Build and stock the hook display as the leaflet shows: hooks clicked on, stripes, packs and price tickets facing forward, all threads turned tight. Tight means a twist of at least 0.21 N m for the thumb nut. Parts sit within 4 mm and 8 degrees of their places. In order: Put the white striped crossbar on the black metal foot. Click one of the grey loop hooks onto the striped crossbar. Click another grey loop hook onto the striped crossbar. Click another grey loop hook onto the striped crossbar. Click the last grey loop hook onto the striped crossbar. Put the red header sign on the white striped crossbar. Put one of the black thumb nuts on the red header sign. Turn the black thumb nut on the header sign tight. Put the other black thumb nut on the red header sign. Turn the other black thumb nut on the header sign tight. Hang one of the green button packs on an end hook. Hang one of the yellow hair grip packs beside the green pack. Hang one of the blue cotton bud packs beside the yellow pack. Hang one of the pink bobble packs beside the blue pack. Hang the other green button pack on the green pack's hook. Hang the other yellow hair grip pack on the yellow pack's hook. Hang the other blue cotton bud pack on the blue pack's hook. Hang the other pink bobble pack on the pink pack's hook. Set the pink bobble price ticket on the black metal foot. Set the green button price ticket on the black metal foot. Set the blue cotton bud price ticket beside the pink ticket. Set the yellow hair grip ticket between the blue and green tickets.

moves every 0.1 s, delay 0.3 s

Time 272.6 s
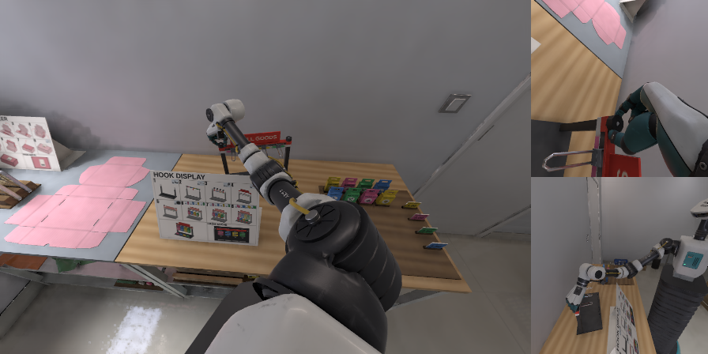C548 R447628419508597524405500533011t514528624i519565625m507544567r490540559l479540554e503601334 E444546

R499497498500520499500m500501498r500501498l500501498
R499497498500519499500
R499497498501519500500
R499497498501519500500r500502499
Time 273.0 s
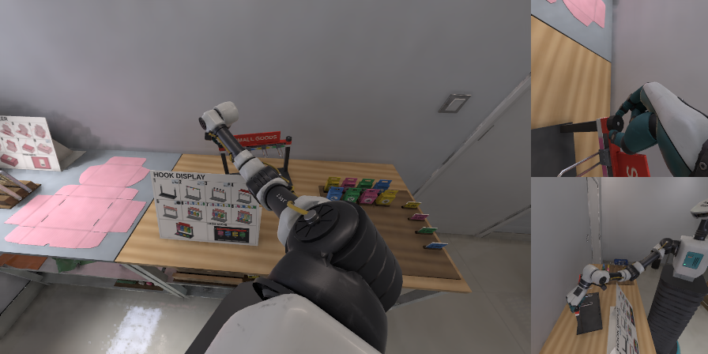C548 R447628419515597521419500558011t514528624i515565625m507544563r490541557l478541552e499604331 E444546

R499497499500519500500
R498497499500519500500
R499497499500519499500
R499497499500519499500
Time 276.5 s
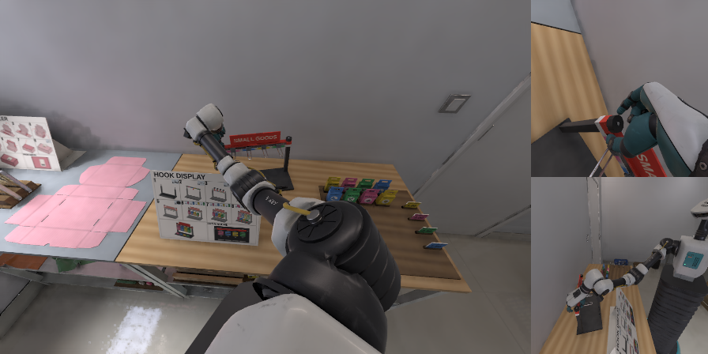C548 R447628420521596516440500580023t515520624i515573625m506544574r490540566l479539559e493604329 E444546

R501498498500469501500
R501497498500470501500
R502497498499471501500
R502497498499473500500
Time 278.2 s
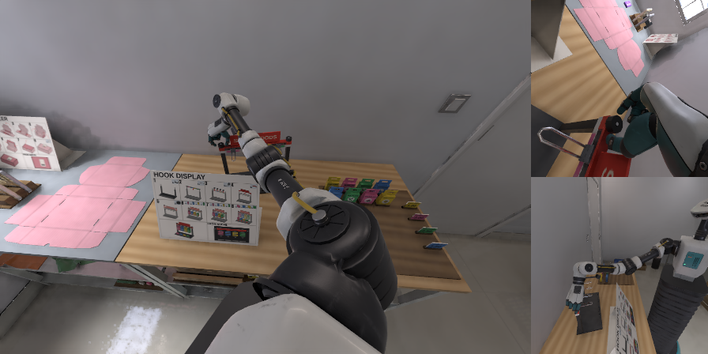C548 R447627419497597525401500488021t515521624i515572625m506544574r490540566l479539559e500590339 E444546

R499498498500515500500t503528490i505474489m500500497r500500497l500500497
R499498498500519500500t504537484i506466483
R499498498500520500500t505536484m500500497r500500497
R499498497501520500500t506538483i503466483m500500497r500500497l501501498
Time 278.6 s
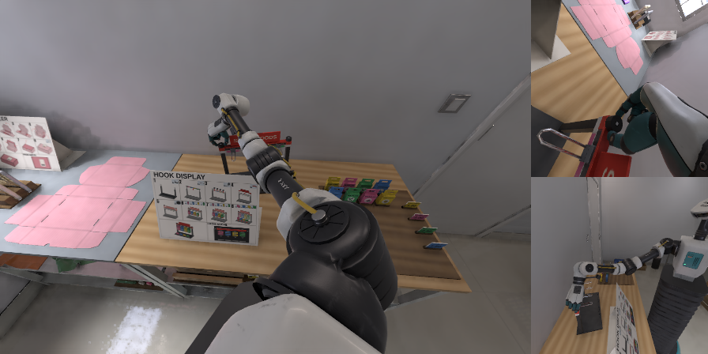C548 R447628419499597525400500496012t515527624i516565625m507544573r490540565l479539559e502593338 E444546

R499497498501520500500t508538483m500500497l501501498
R499497498500520500500m500500497r500500497l501501498
R499497498500520500500m500500497l500500498
R499497498500520500500m500500497r500500497l500500498
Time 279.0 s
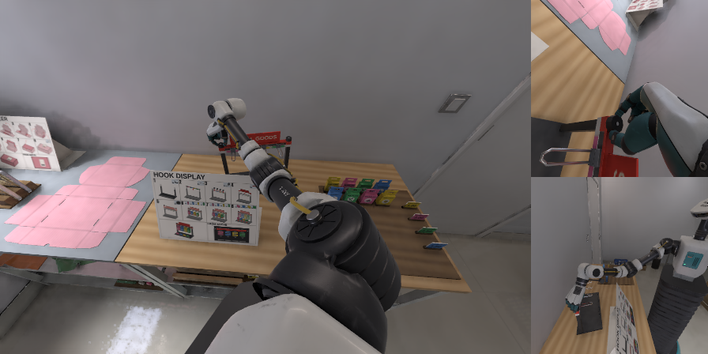C548 R447628419506597525403500525011t513528624i517564624m507544569r490540561l479540556e502600334 E444546

R499497498500520499500
R499497499500520499500t508537483m500500497r499501498l500501498
R499497499501520500500
R499497498501520500500
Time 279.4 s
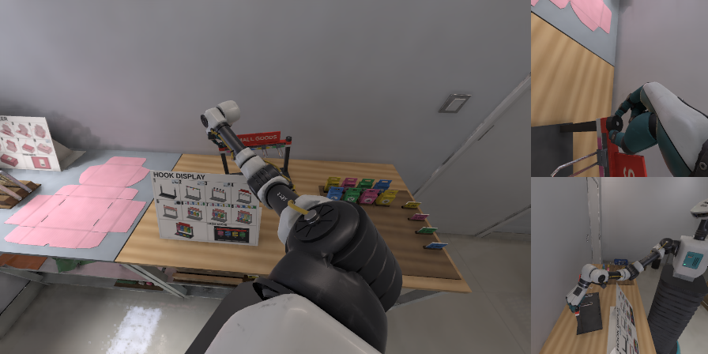C548 R447628419513597521414500552011t513528624i517564625m507544566r491540558l479540553e499603331 E444546

R499497498500520500500t509538482m500501499r500501499l500501499
R498497499500520499500
R498497499500520499500
R498497499500520500500r500502499
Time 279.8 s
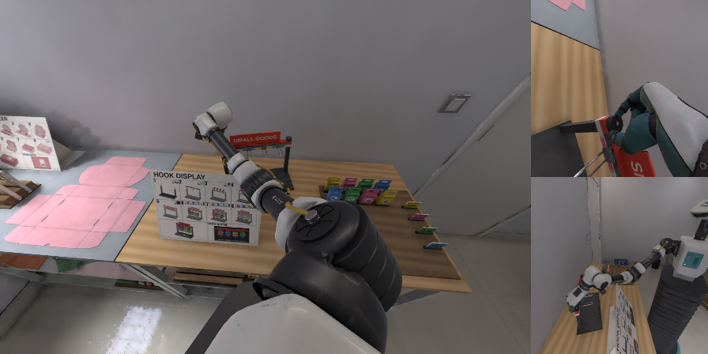C548 R447628420519597517433500574010t513528624i517564625m507544563r490541557l479541552e493604329 E444546

R499497499500520500500
R499497499500520500500
R499497499500520499500
R498497499500520499500
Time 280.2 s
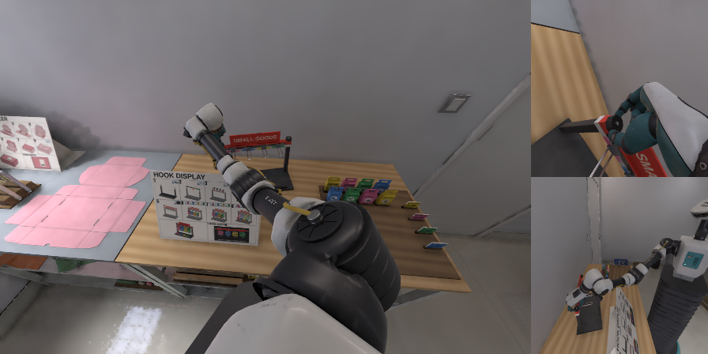C548 R447628420523597510457500590011t513528624i517564625m507545563r490542556l478542551e486601327 E444546

R499497499500519500500t511538482
R499497499500515500500
R499497498500510500500
R499497498500507500500
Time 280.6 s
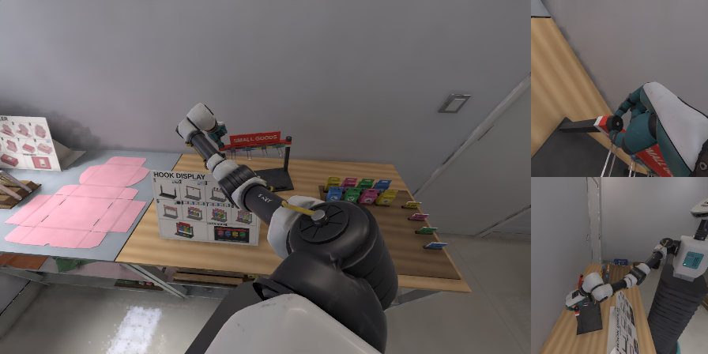C548 R447628420525597503485501599011t511528624i517564625m507545563r490543555l478542551e480595327 E444546

R499497498500507499500t514538482i505467484
R499497498500507499500
R499497498500506500500
R500497498500504500500
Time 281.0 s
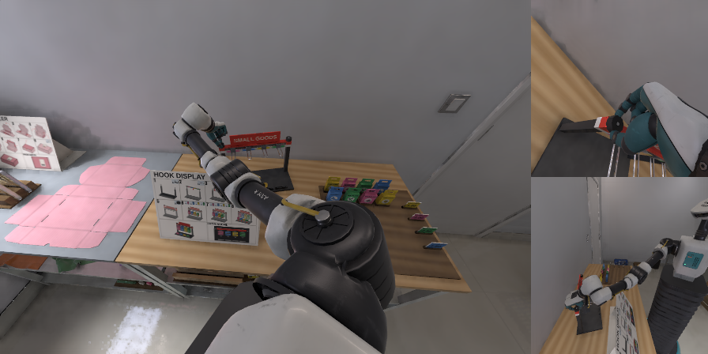C548 R447628420525597500499500600011t511528624i517564625m507545563r490543555l478542551e476591327 E444546

hold
Rt515538482i506468485
hold
Rt512529489i504476490
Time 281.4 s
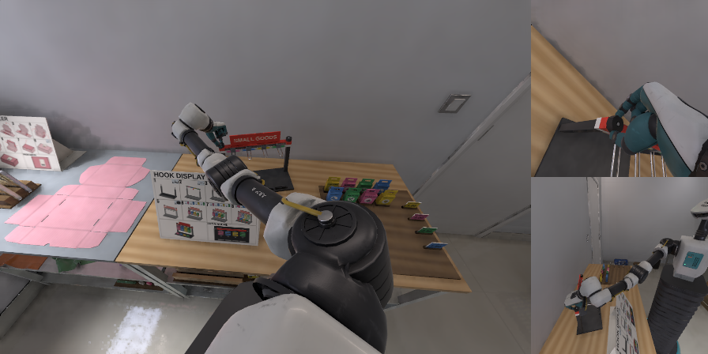C548 R447628420526597499505500600011t512528624i516564624m507545563r490543555l478542551e475589327 E444546

Rt504510498i501491498
Rt499499500i500501500
R499497498t499497500i499503500
Rt500496500i500505500
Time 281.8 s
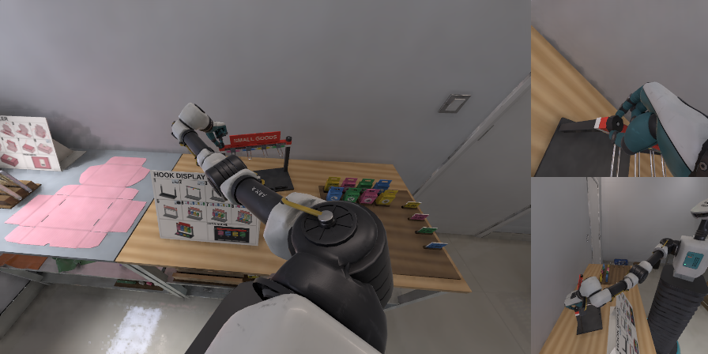C548 R447628420526597499505500600012t513528624i517564625m507545563r490543555l478542551e475589328 E444546

Rt503492500i500509500m500499505r500498504l501498502
Rt504493500i499507500m500498507l500499503
Rt503497500i499503500m500498508r500498507l501498506
R502497498m500500506l500499503
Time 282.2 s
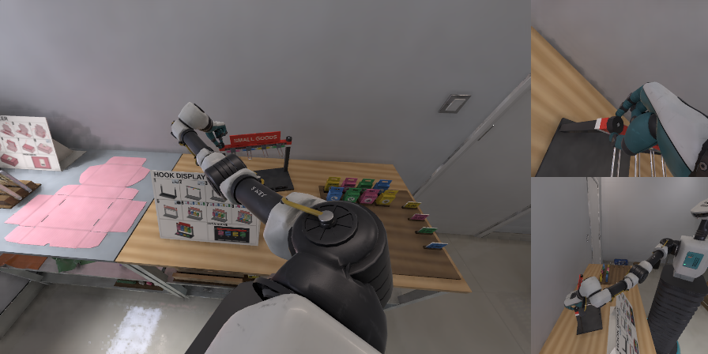C548 R447627420526597498506500600018t511524624i516568625m507545563r490543556l478542551e475588327 E444546

R501490498m500501505
R501481498r500500502l500500502
R500474498t500501500r500500502
R500473498
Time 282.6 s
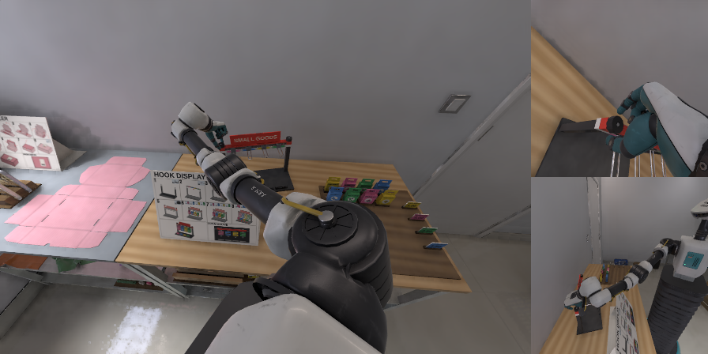C548 R447627420526597498506500600024t515519624i515573625m507543572r490541563l479540556e475588328 E444546

R501477498r500500502l500500502
R501482498
R501489498
Rl501499501
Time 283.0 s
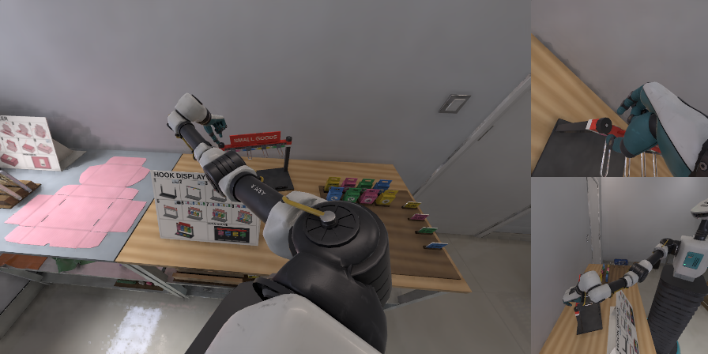C548 R447618420526597498506500600023t515520624i515573625m507544574r490541565l479540558e474585329 E444546

hold
hold
hold
Rt500497501i501505501m499500504
Rt500487502i502512502m499504521
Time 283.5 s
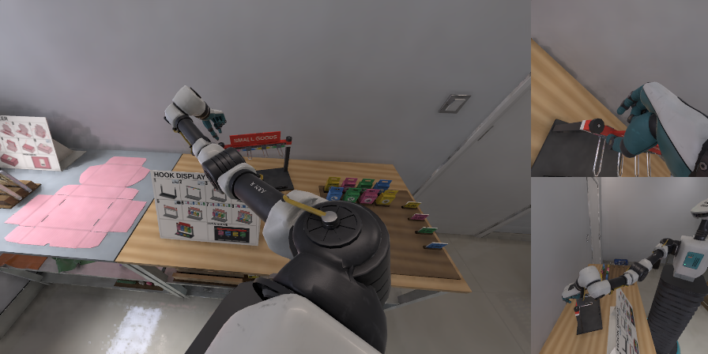C548 R447614420526597498506500600023t515520624i515573625m507544574r490541566l479539560e474584329 E444546

Rt500476501i506525501m498523542
Rt501472498i506524499m500555545
Rt501479497i506516499m500554530
Ri504510498m502540510
Rt500496499m501518500
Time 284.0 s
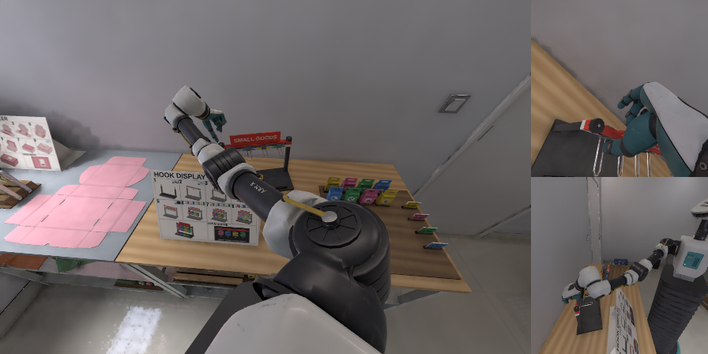C548 R447614420526597498506500600066t515499626i520596627m504564616r490541566l479539560e474584329 E444546

hold
Rt500505502i500493501m501494500
R502496498500495500500t500512501i500488501m500488500
R503493498500488501500i500489500m500488500
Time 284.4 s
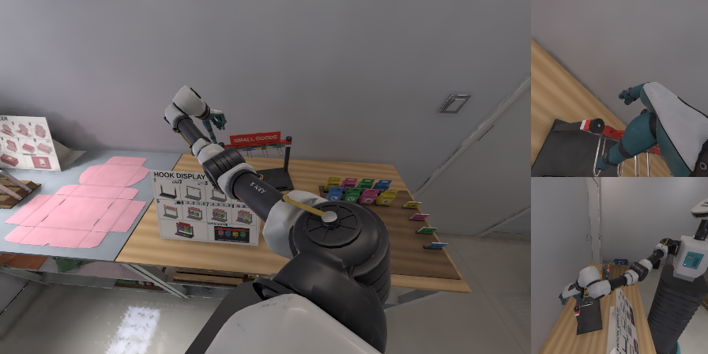C548 R447614420526597498506500600096t515488623i524605624m506605625r490541566l479539560e474584329 E444546

R506490498500480501500t500512501m500488500
R508488497500475501500t500507499i500493499m500495500
R509488496501472501500t500505499i500495500m500495500
R510487495502470501500t500501499i500494500m500496500
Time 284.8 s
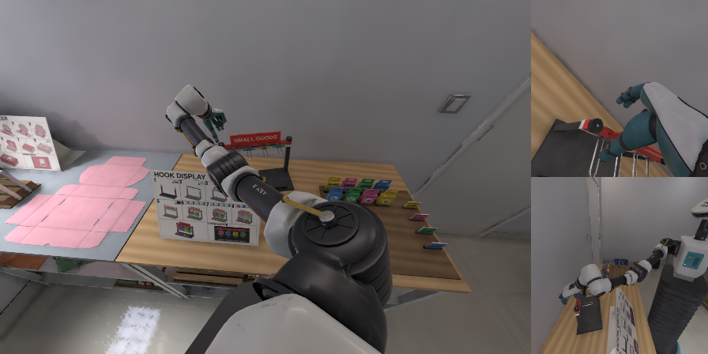C548 R448613420525597502490500599076t515501626i523592625m506592625r490541566l479539560e479590329 E444546

R511487493503469501500t500504500
R512488491503468502500m500498500
R512490490503469502500t500509500i500496500m500496499r500500499l500500499
R513491489504469502500t500502500i500499500m500500499r500499500l500501500
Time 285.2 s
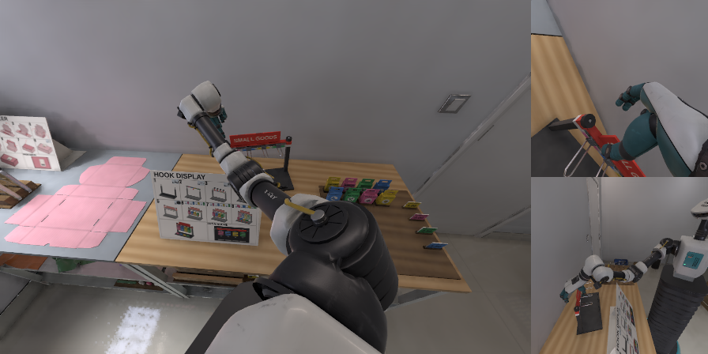C548 R452608419521597515449497586066t515505624i523586625m506586625r490541566l479539560e492599332 E444546

R512495489505472502500m500501500
R511498490504475501500i500502500r500500501
R509500492503480501500
R507502493503485501500l500499500
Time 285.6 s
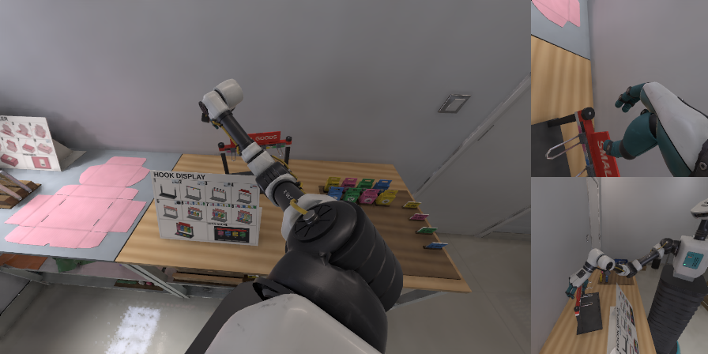C548 R456605416509595529417492555059t515510625i524584625m506585625r490540566l479539560e513602335 E444546

R505502495502491501500
R502499498
hold
hold
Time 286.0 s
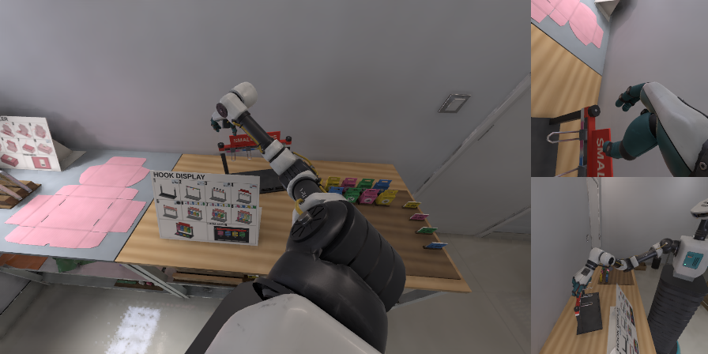C548 R459607413502594534406489534062t515509625i524585625m506586625r490540566l479539560e526600336 E444546

hold
hold
B500500496
B498499484
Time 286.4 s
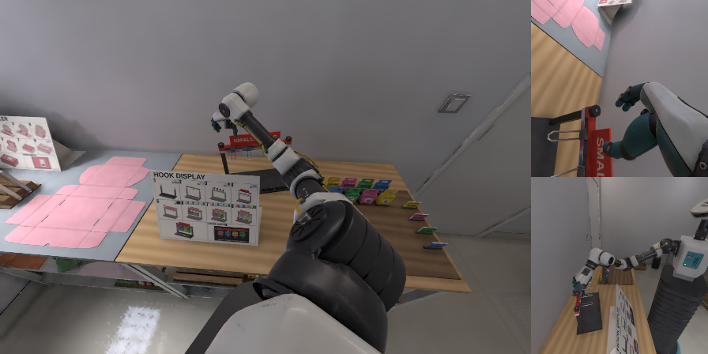C548 R459606413501594534406489533062t515509625i524585625m506586625r490540566l479539560e527600337 E444546

B496497468
B495496452
B494495441
B493495435
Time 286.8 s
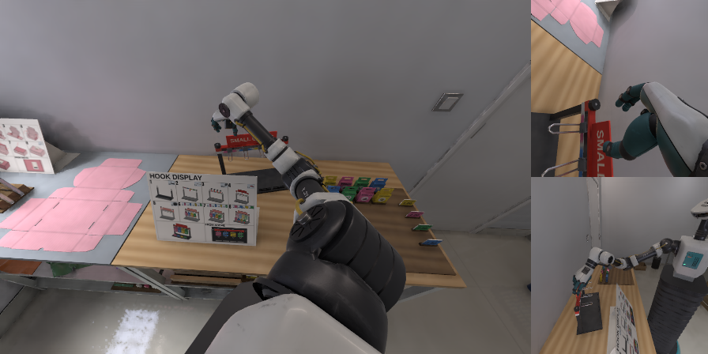C548 R459607413501594534406489533062t515509625i524585625m506586625r490540566l479539560e528600337 E444546

B493495436
B493495441
B495496451
B496497464
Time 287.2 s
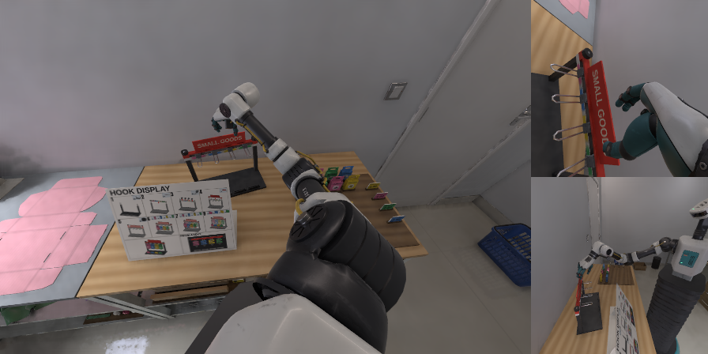C548 R459606413501594534406489534062t515509625i524585625m506586625r490540566l479539560e527600336 E444546

B498498481
B499499489
B499498482
B498496466
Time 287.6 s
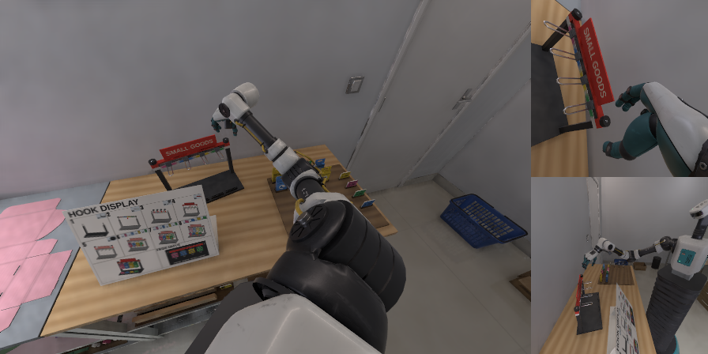C548 R458606413501594534406489533062t515509625i524585625m506586625r490540566l479539560e526600337 E444546

B496495451
B495494441
B495492436
B495492435
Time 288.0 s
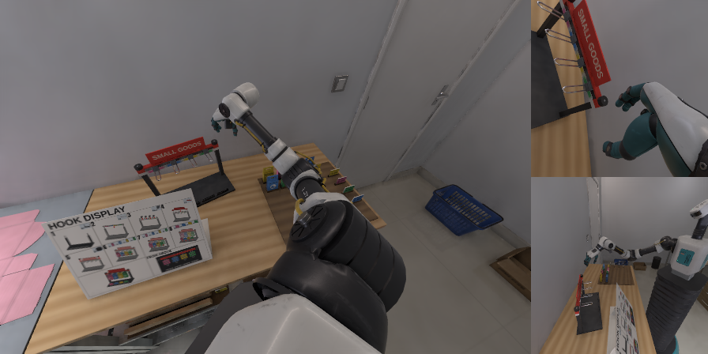C548 R459607414501594534406489533062t515509625i524585625m506586625r490540566l479539560e528600337 E444546

B496494442
B497495453
B498496467
B499498484
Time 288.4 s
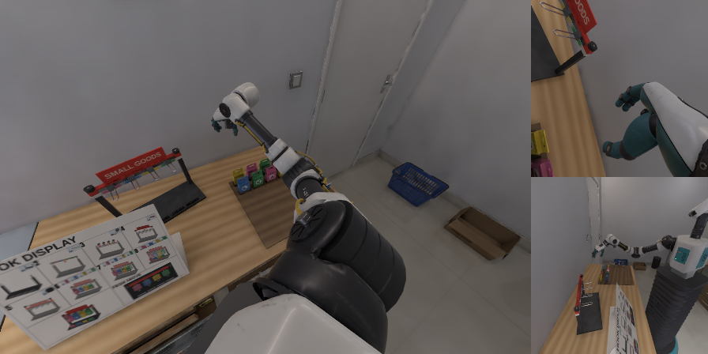C548 R458607413501594534406489533062t515509625i524585625m506586625r490540566l479539560e526600336 E444546

hold
R499499499
hold
hold
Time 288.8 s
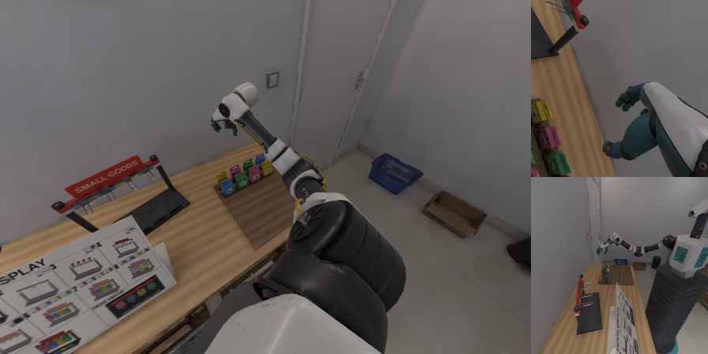C548 R458606413501594534406489533062t515509625i524585625m506586625r490540566l479539560e526600337 E444546

hold
R503506496502495500500
R505516493504488500500
R509527491507482499500
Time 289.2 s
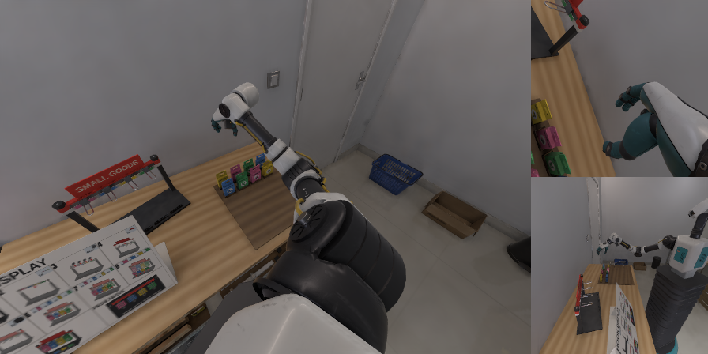C548 R459607413501594534406489533062t515509625i524585625m506586625r490540566l479539560e527600337 E444546

R512534489509478500500
R515540485511475500500
R517543482512473500500
R518545479513473500500
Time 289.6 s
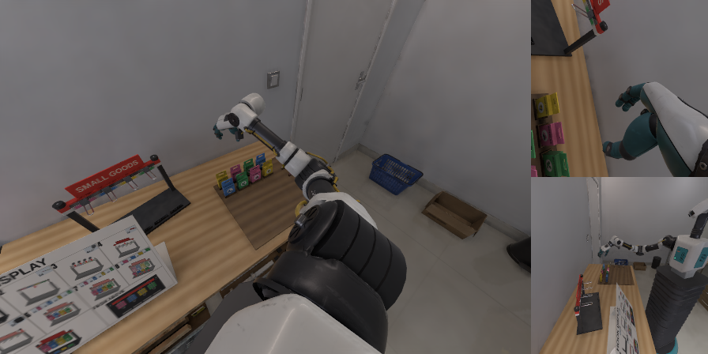C548 R462618411493590542401488509062t515509625i524585625m506586625r490540566l479539560e542598335 E444546

R517544479513475501500
R517543479514477501500
R517542480515480501500
R514541483514483501500
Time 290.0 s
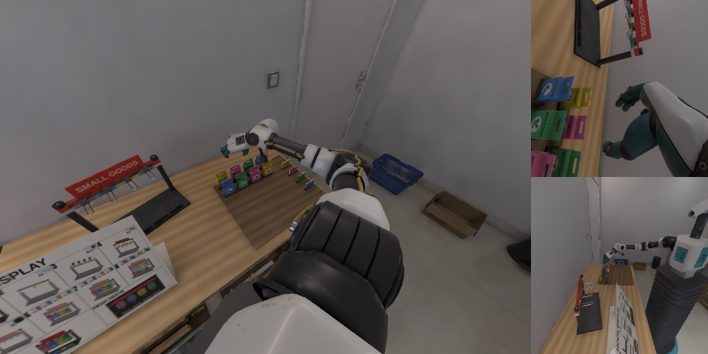C548 R468636403475582552405490470062t515509625i524585625m506586625r490540566l479539560e559588332 E444546

R510541489514487501500
R504536495511491502500
R499528500
R495516502
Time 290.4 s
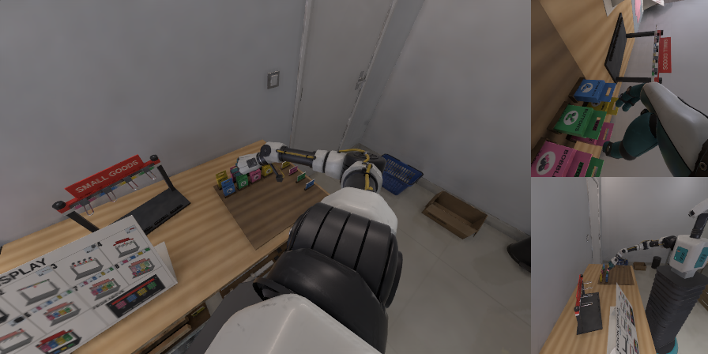C548 R473654398459569560416498446062t515509625i524585625m506586625r490540566l479539560e563590329 E444546

hold
R499500499
hold
hold
